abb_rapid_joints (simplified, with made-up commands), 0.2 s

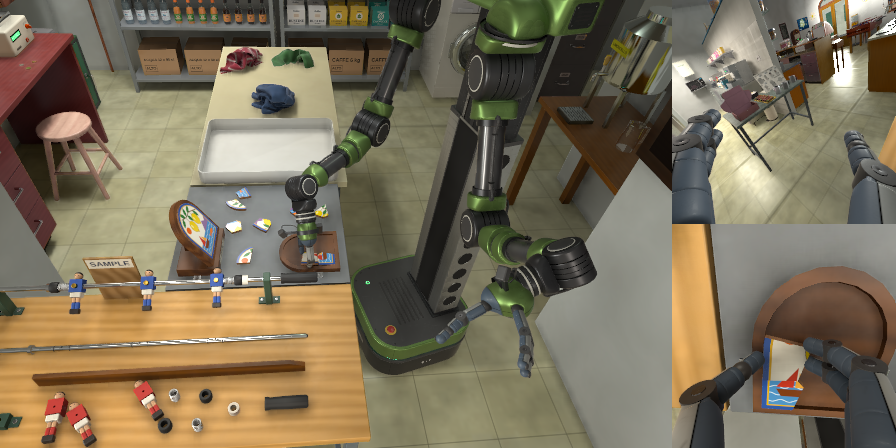R joints -33 22 68 34 -67 119, 520 131 36, 0 1 -100, -7 -100 -1, 41, tips 0 -29 145, 12 29 146, -12 29 147. L joints 78 20 111 66 -99 27, 387 738 418, 79 58 -18, 47 -77 -42, 126, tips 0 75 145, 12 -74 147, -12 -74 147. Torso joints 711. Base. Camera 769 1010 1082, -26 -67 -70, -95 32 4
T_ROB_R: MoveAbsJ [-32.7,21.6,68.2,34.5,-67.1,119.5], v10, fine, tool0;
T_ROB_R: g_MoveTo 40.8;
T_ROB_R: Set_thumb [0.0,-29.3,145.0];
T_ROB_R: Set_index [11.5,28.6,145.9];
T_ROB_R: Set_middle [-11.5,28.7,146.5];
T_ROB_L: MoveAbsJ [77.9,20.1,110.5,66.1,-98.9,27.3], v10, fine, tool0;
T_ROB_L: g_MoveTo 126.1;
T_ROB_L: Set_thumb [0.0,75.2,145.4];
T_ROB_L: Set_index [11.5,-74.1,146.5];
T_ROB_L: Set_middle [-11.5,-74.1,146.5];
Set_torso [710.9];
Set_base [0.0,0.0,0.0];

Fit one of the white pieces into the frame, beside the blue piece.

T_ROB_R: MoveAbsJ [-32.8,21.6,67.8,34.5,-66.6,119.3], v20, fine, tool0;
T_ROB_R: g_MoveTo 26.1;
T_ROB_R: Set_thumb [0.0,-23.7,144.0];
T_ROB_R: Set_index [11.5,25.2,145.2];
T_ROB_R: Set_middle [-11.5,22.7,145.5];
Set_base [0.0,-0.1,0.0];
